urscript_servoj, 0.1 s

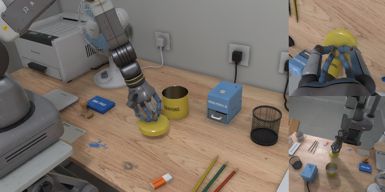R joints 13 54 110 -69 14 -16, 391 -137 92, 13 -26 -96, 36 91 -20, 14, tips 0 -15 123, 12 0 122, 0 13 122, -16 0 122. Torso joints 288. Camera -177 -645 628, 63 59 -51, 63 -77 -11
servoj([0.2221, 0.9456, 1.9154, -1.1995, 0.2481, -0.2756])
rq_move(226)
set_thumb([0.000, -0.015, 0.123])
set_index([0.012, 0.000, 0.122])
set_middle([0.000, 0.013, 0.122])
set_ring([-0.016, 0.000, 0.122])
set_torso([0.288])

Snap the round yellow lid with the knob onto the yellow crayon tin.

servoj([0.2081, 0.8650, 1.8813, -0.8550, 0.3059, -0.6454])
rq_move(255)
set_thumb([0.000, -0.003, 0.117])
set_index([-0.001, -0.001, 0.115])
set_middle([-0.001, 0.000, 0.116])
set_ring([0.000, -0.001, 0.114])
